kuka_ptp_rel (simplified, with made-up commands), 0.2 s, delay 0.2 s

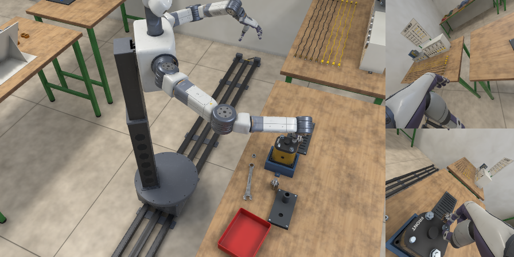R joints 78 58 -79 48 120 -75 -76, 616 -481 180, 0 0 -100, 51 86 0, 4, tips 17 33 124, 16 60 125, 6 45 63, -10 42 56, -22 42 51. L joints 69 45 -53 108 52 -93 49, 590 205 298, 0 0 -100, -100 0 0, 96, tips 15 12 123, 21 -106 124, 4 -106 125, -13 -107 122, -28 -104 102. Torso joints 816. Base. Camera 9 -1438 1372, 9 68 -73, 99 -17 -3

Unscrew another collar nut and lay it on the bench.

R: PTP_REL {A1 -1.86, A2 5.40, A3 0.85, A4 9.99, A5 -0.16, A6 8.05, A7 10.86}
R: GRIP(7.5)
R: SET_thumb({thumb_x -0.4, thumb_y -7.7, thumb_z 1.0})
R: SET_index({index_x -1.9, index_y 8.0, index_z 1.1})
R: SET_ring({ring_x 0.1, ring_y -1.0, ring_z 0.3})
L: PTP_REL {A1 -0.01, A2 0.12, A3 0.06, A4 0.24, A5 0.05, A6 -0.07, A7 0.10}
